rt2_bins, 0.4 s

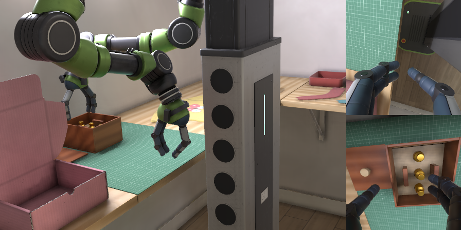R 489 35 129, 0 2 -100, 1 -100 -2, 90, tips 0 -54 145, 12 53 146, -12 53 146. L 43 136 98, 17 1 -99, -98 -7 -17, 16, tips 0 17 146, 12 -16 147, -12 -16 147. Base. Camera -636 1081 551, 55 -78 -29, -83 -56 -6

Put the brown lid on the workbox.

0 129 197 122 115 128 128 73 128 128 128 128 128 128 128 128 128 128 128 128 128 128 128 223 128 128 128 128 128 128 128 128 128 128 128 128
